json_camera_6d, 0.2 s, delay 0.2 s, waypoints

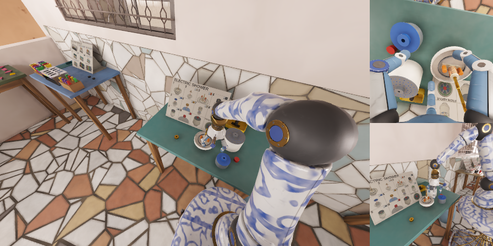R 165 113 694, 7 66 75, -63 -56 54, 96, tips 0 -56 146, 48 28 146, -48 28 146. Base. Camera 1528, 0 -66 -75
{"arm": {"position": [0.165, 0.113, 0.694], "rotation": [-0.775, 0.510, -0.373, -0.628, -0.557, 0.544], "gripper": 0.096, "thumb": [0.000, -0.056, 0.146], "index": [0.048, 0.028, 0.146], "middle": [-0.048, 0.028, 0.146]}, "base": [0.000, 0.000, 0.000]}

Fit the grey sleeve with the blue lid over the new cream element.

{"arm": {"position": [0.190, 0.142, 0.685], "rotation": [-0.600, 0.619, -0.506, -0.799, -0.438, 0.412], "gripper": 0.096, "thumb": [0.000, -0.056, 0.146], "index": [0.048, 0.028, 0.146], "middle": [-0.049, 0.028, 0.146]}, "base": [0.000, 0.000, 0.000]}
